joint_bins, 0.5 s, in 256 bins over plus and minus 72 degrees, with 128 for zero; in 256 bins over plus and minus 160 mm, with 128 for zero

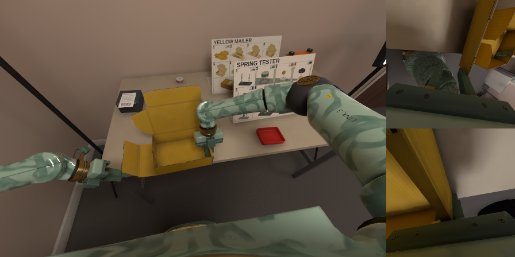R joints 85 20 -117 80 129 -85 76, 400 -124 19, -39 -3 -92, 6 -100 1, 9. L joints 76 71 -112 114 114 -36 34, 348 233 51, 4 -60 -80, 3 -80 60, 34. Torso joints 357. Base. Head -9 53. Camera 131 -11 586, 60 -9 -80, -15 -99 0

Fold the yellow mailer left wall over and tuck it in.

128 128 128 128 128 128 128 0 107 119 142 118 157 138 91 126 128 128 128 128 128 128
